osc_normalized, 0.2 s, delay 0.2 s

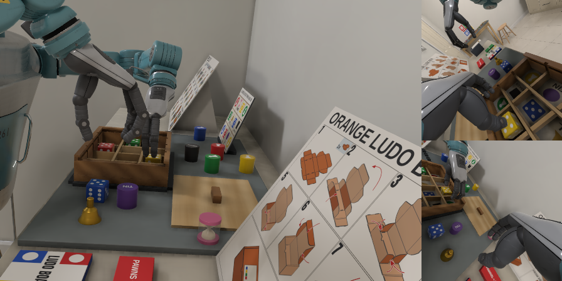R 457 -319 184, 0 0 -100, 94 34 0, 44, tips 15 18 124, 21 76 126, 5 77 126. L 510 -63 90, 0 0 -100, 1 100 0, 60, tips 15 -9 124, 21 -84 126, 3 -85 125. Base. Camera 557 -915 347, 10 96 -26, 99 -8 10

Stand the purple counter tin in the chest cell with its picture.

[0.000, 0.000, 0.000, 0.000, 0.000, 0.000, 0.08, 0.000, 0.000, 0.000, 0.000, 0.000, 0.000, 0.000, 0.000, 0.000, -0.058, -0.271, 0.022, -0.007, -0.004, 0.012, -0.29, 0.000, 0.000, 0.000, 0.000, 0.000, 0.000, 0.000, 0.000, 0.000, 0.000, 0.000, 0.000]
